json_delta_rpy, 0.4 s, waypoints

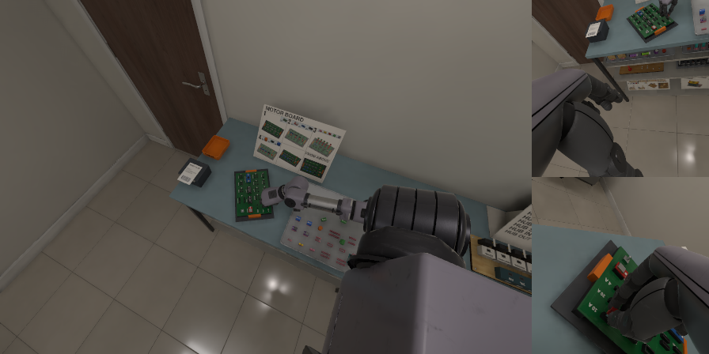R 334 -385 53, 16 -13 -98, 81 59 5, 0, tips 15 40 124, 21 54 126, 5 52 125, -12 43 57, -28 40 52. L 346 280 370, -23 8 -97, -55 81 20, 96, tips 15 12 123, 26 -105 124, 5 -106 125, -16 -106 122, -40 -102 103. Base. Head -64 60. Camera 189 -60 936, 22 -45 -87, -90 -44 0

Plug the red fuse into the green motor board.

{"right": {"position": {"x": 2.8, "y": -0.7, "z": -3.7}, "rotation": {"roll": -0.3, "pitch": 0.0, "yaw": 0.0}, "thumb": {"thumb_x": 4.8, "thumb_y": 31.6, "thumb_z": -16.5}, "index": {"index_x": -2.0, "index_y": -19.0, "index_z": -9.0}, "middle": {"middle_x": 0.0, "middle_y": -15.4, "middle_z": -8.7}, "ring": {"ring_x": 0.0, "ring_y": 0.0, "ring_z": -0.6}, "little": {"little_x": 0.0, "little_y": 0.0, "little_z": -0.9}}, "left": {"position": {"x": 0.1, "y": -0.2, "z": 0.0}, "thumb": {"thumb_x": -0.1, "thumb_y": 0.0, "thumb_z": 0.0}, "middle": {"middle_x": 0.0, "middle_y": 0.1, "middle_z": 0.0}}, "base": {"forward": -0.1, "left": 0.1, "turn_left": 0.0}}
